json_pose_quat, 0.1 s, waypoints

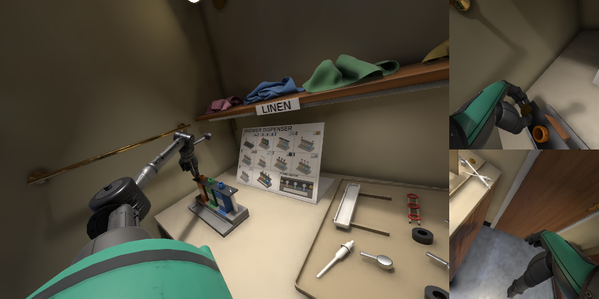R 447 -217 94, 0 0 -100, 100 1 0, 96, tips 15 -12 123, 21 106 124, 4 106 125, -13 107 122, -28 104 102. L 276 858 147, 0 -1 -100, 4 -100 1, 19, tips 15 -31 123, 24 -64 125, 6 -64 125, -10 -41 57, -22 -41 51. Base. Head 67 9. Camera 174 85 441, 32 91 -27, 88 -39 -27
{"right": {"position": [0.447, -0.217, 0.094], "rotation": [0.001, -0.704, -0.710, 0.000], "gripper": 0.096, "thumb": [0.015, -0.012, 0.123], "index": [0.021, 0.106, 0.124], "middle": [0.004, 0.106, 0.125], "ring": [-0.013, 0.107, 0.122], "little": [-0.028, 0.104, 0.102]}, "left": {"position": [0.276, 0.858, 0.147], "rotation": [0.006, 1.000, 0.018, 0.002], "gripper": 0.019, "thumb": [0.015, -0.031, 0.123], "index": [0.024, -0.064, 0.125], "middle": [0.006, -0.064, 0.125], "ring": [-0.010, -0.041, 0.057], "little": [-0.022, -0.041, 0.051]}, "base": [0.000, 0.000, 0.000], "head": [1.169, 0.166]}

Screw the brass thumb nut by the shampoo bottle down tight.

{"right": {"rotation": [0.000, -0.707, -0.707, 0.000]}, "left": {"rotation": [0.001, 0.929, -0.371, 0.007], "gripper": 0.004, "thumb": [0.014, -0.042, 0.120], "index": [0.023, -0.058, 0.123], "middle": [0.006, -0.058, 0.122], "ring": [-0.010, -0.043, 0.056], "little": [-0.021, -0.040, 0.052]}, "base": [0.000, 0.000, 0.001], "head": [1.157, 0.174]}
